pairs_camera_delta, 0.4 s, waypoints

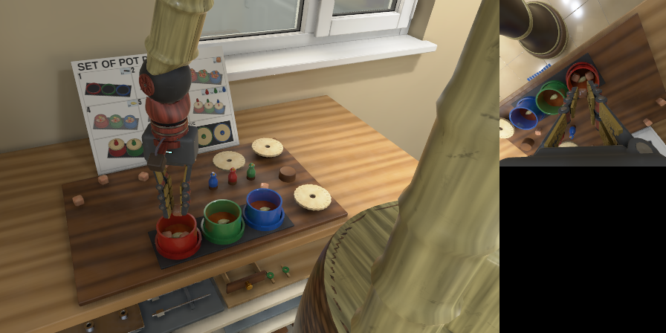R -151 79 773, -6 80 60, -100 -9 2, 19. Base. Camera 651, 6 -80 -59

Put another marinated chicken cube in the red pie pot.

position x=-1 y=+15 z=+13 grip=-3 | base forward=+0 left=+0 turn_left=+0.0
